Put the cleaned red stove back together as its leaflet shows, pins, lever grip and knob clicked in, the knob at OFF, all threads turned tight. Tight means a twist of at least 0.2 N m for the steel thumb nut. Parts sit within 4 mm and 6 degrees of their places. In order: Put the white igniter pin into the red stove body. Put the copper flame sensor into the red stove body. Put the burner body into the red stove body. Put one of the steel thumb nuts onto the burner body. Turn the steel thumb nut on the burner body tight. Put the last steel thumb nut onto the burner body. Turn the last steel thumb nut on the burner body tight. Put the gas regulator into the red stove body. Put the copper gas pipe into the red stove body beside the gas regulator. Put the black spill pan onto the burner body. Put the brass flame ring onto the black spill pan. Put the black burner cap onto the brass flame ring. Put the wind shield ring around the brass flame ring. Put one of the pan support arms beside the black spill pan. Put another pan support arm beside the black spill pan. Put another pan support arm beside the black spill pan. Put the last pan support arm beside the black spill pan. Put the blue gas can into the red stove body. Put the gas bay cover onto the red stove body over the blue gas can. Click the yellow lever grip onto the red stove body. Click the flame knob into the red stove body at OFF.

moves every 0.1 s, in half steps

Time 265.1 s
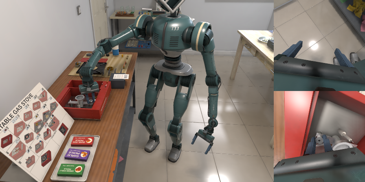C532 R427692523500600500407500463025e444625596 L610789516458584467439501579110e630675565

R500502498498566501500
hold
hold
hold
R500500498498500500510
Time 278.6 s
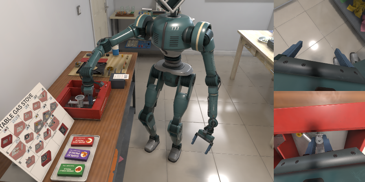C532 R427692523500600500498500400024e444623595 L610789516458584467439501579110e629675565

R500502498498610500500
R500502498498610501500
R500502498498610501500e499502504
R500502498498610501500
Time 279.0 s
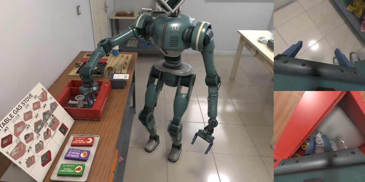C532 R427692523500600500428500431024e444625595 L610789516458584467439501579110e630675565

R500502498498610501500
R500502498498588500500
R500502502498546500500
R500500502500514500500
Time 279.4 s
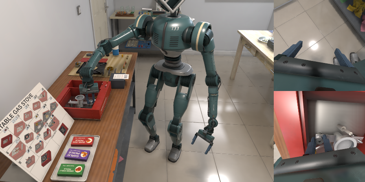C532 R427692523500600499402500481024e444626596 L610789516458584467439501579110e630675565

hold
hold
R500500502500500500510
hold
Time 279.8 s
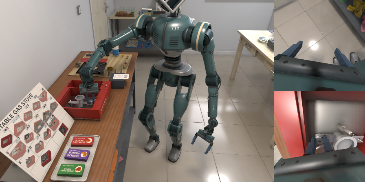C532 R427692523500600500402500482028e444626596 L610789516458584467439501579110e630675565

hold
hold
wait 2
R500500500500458500500
R500500500502416500500e499492498
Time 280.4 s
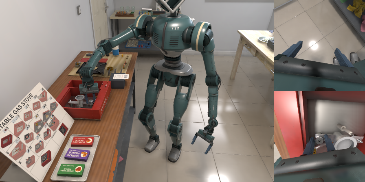C532 R427692523500600499402500480034e444626596 L610789516458584467439501579110e630675565

R500500500502396500500
R500500500500394500500
R500500500500394500500
R500500500500394500500e498494501
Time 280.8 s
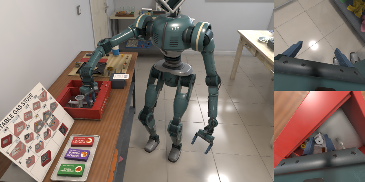C532 R427692523500600500449500414034e444625596 L610789516458584467439501579110e630675565

R500500498500394500500
R500500500502394500500
R500500500502394500500
R500500500502400500500e499490498
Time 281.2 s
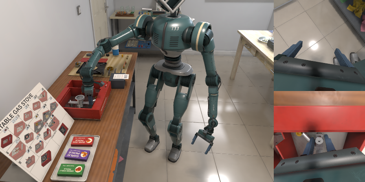C532 R427692523500600500524500403034e444624596 L610789516458584467439501579110e630675565

R500500500500436500500
hold
hold
hold
hold
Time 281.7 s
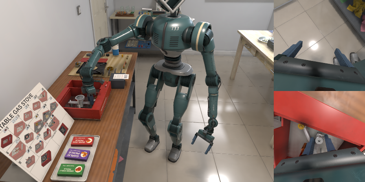C532 R427692523500600499550500413034e443623596 L610789516458584467439501579110e630675565

hold
R500502498
hold
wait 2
R500498500500500500466
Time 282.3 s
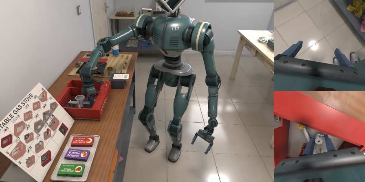C532 R427693523500600499549500413034e443623595 L610789516458584467439501579110e630675565

hold
R500500500
hold
R500500498500522500500
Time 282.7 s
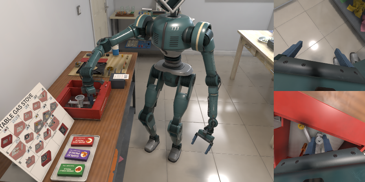C532 R427692523500600500549500413025e443623596 L610789516458584467439501579110e630675565

R500500498500562500500
R502500499498594500500
R502500499498606500500
R503500497498610500500e500502498
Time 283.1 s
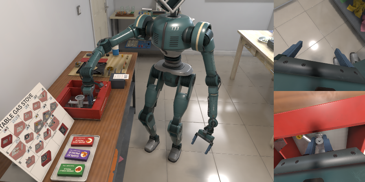C532 R427692523500600500487500401025e444624596 L610789516458584467439501579110e630675565

R500500498498612500500
R500500498498610500500
R499500498498610500500
R499500498500610500500e504502499
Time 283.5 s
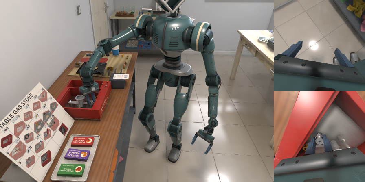C532 R427692523500600500421500439025e444625596 L610789516458584467439501579110e630675566

R500500500500608502500
R500500500500586502500
R500500502500546500500
hold
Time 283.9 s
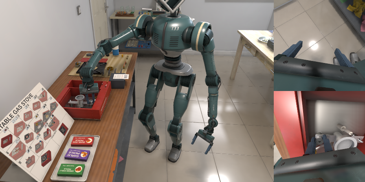C532 R427692523500600500402500482024e444626595 L610789516458584467439501579110e630675565

hold
R500500500500500500510
hold
hold
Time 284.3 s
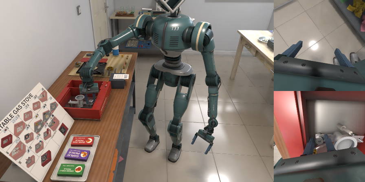C532 R427692523500600500402500483034e444626595 L610789516458584467439501579110e630675565

hold
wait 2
R500500500500458500500
R500500500500416500500
R500500500500396500500e496490501
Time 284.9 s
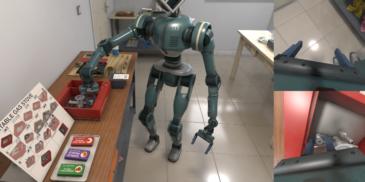C532 R427693523500600500415500447034e444626596 L610789516458584467439501579110e630675565

R500500500500394500500
R500500500502394500500
R500500500502394500500
R500500500500394500500
